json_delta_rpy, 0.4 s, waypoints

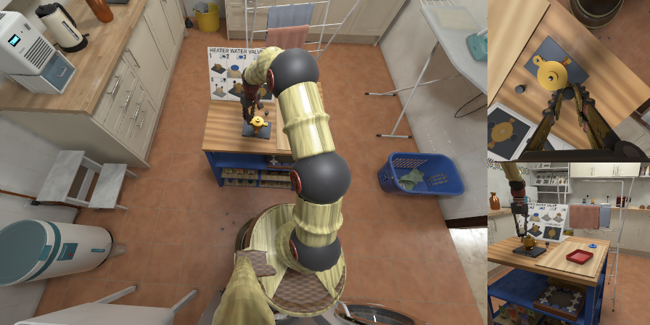R 694 160 118, 1 0 -100, -61 79 0, 25. Camera 43 194 956, 40 0 -91, 0 -100 0

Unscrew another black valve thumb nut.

{"arm": {"position": {"x": -2.5, "y": -0.6, "z": 0.1}, "rotation": {"roll": -0.3, "pitch": 0.3, "yaw": 52.7}, "grip": 0.11}}
